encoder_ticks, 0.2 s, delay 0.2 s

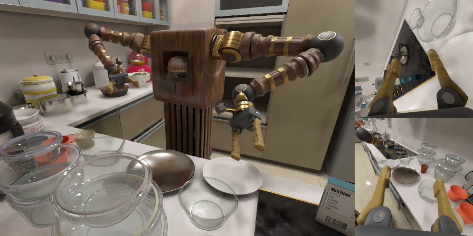R joints 127 58 17 143 104 -36 -21, 367 -112 243, 50 85 -15, 85 -52 -13, 100. L joints 130 85 16 135 -1 67 56, 429 434 144, 80 34 -50, -13 -72 -68, 65. Torso joints 431. Camera 900 533 421, -76 -53 -38, -56 83 -2
3488,2702,2240,3671,3237,1636,1804,100,3526,3010,2229,3587,2037,2807,2687,65,431

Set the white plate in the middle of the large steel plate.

3488,2703,2240,3671,3236,1636,1805,100,3294,2886,2102,3589,1660,3059,2711,52,431
